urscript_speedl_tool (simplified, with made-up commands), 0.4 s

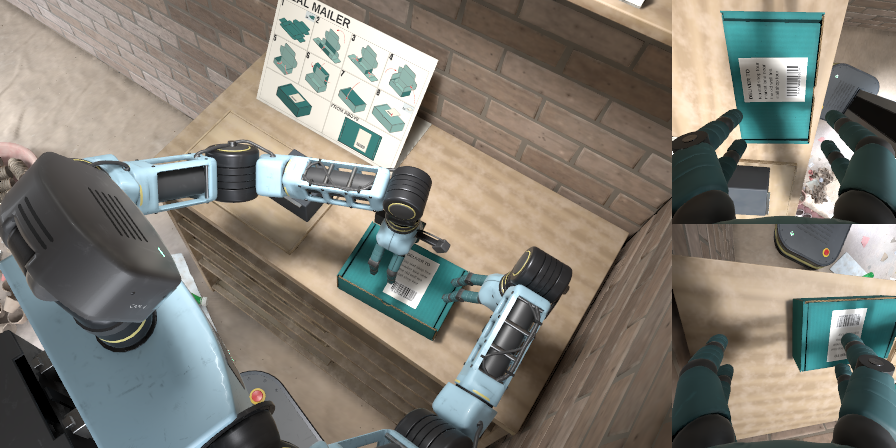R 261 1023 364, -18 98 10, -83 -20 52, 112, tips 18 -66 131, 19 66 131, -19 66 131, -19 -66 131. L 104 1008 473, -1 100 0, -52 0 -86, 84, tips 19 50 131, 19 -50 131, -19 -50 132, -19 50 131. Base. Camera 1989, -1 88 47, 100 1 0

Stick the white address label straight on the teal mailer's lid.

halt
